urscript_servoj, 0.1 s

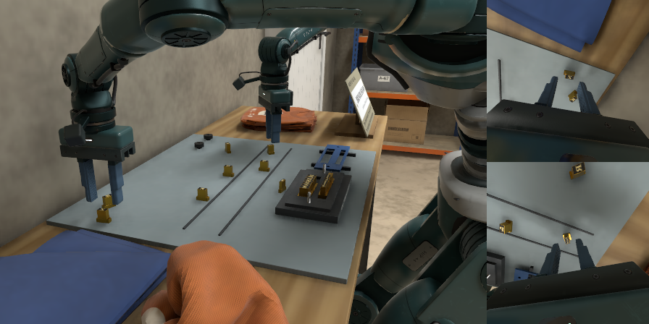R joints 92 48 -112 116 -98 70 -145, 392 -188 56, 0 1 -100, 56 -83 0, 31. L joints 92 35 -114 71 -80 69 -50, 561 255 56, 1 0 -100, 99 12 0, 39. Torso joints 392. Base. Camera 99 795 355, 33 -88 -34, -94 -35 -1
servoj([1.6035, 0.8311, -1.9617, 2.0169, -1.7131, 1.2254, -2.5359]) # right
rq_move(183) # right
servoj([1.6088, 0.6157, -1.9937, 1.2331, -1.3990, 1.1982, -0.8758]) # left
rq_move(165) # left
set_torso([0.392])
set_base([0.000, 0.000, 0.0000])

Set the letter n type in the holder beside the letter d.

servoj([1.6039, 0.8302, -1.9616, 2.0174, -1.7135, 1.2261, -2.5357]) # right
servoj([1.5873, 0.6079, -1.9943, 1.2133, -1.4034, 1.1830, -0.8847]) # left
rq_move(195) # left
set_base([0.000, 0.000, 0.0002])
